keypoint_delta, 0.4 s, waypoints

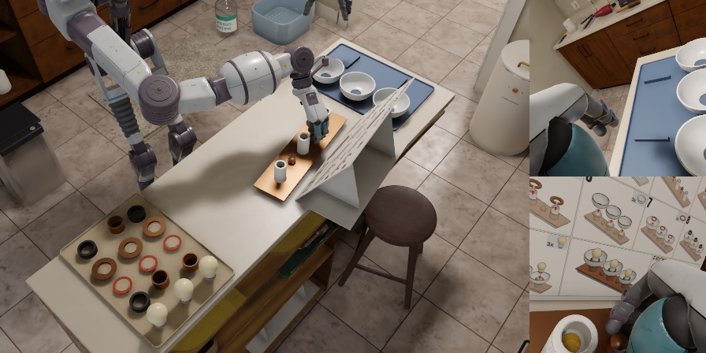R 163 1223 1182, 1 100 2, 35 2 -93, 18, tips 20 39 153, 34 76 154, 9 78 154. L 223 1072 1639, 0 100 -1, -99 0 13, 119, tips 22 14 152, 34 -130 153, 9 -130 155. Camera 1267, 0 78 63, 100 0 0

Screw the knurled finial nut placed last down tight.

R501500501501500503495499491t501498500i500504500m500503500 L500501499501499503501499501t500500500i500500501m500500500
